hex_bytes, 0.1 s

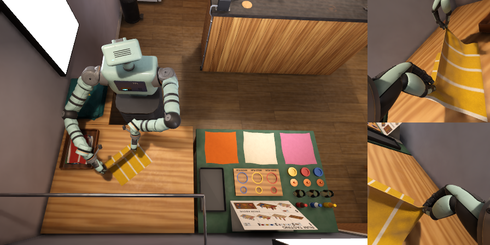R -453 1345 199, 20 98 -1, 43 -9 -90, 0, tips 13 38 102, 16 45 105, 4 43 103. L -277 1346 348, -6 100 5, 4 -5 100, 0, tips 13 -36 103, 18 -47 105, 4 -46 104. Base. Camera 1495, 4 93 37, 100 -4 0

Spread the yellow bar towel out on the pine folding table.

80584A85080F80181DFFF8008008008008008008008008007C67C683C7EF8017F3FFF800800800800800800800800800800800800
